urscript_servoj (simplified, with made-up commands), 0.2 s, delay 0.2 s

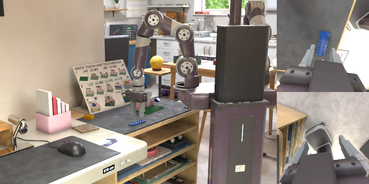R joints 10 0 32 123 0 25 9, 312 -232 856, 0 0 -100, -33 -95 0, 94. L joints 75 6 46 118 1 10 -129, 123 427 779, 0 0 -100, -79 -61 -1, 48. Torso joints 613. Base. Camera -1666 717 1319, 96 -16 -23, -16 -99 0
right: servoj([0.1712, -0.0073, 0.5648, 2.1529, -0.0015, 0.4356, 0.1620])
right: rq_move(0)
left: servoj([1.3148, 0.1051, 0.8079, 2.0547, 0.0195, 0.1676, -2.2524])
left: rq_move(125)
set_torso([0.613])
set_base([0.000, 0.000, 0.0000])

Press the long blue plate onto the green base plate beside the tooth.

left: servoj([1.3113, 0.1313, 0.8208, 2.0369, 0.0042, 0.1477, -2.2471])
set_base([0.000, 0.000, -0.0002])
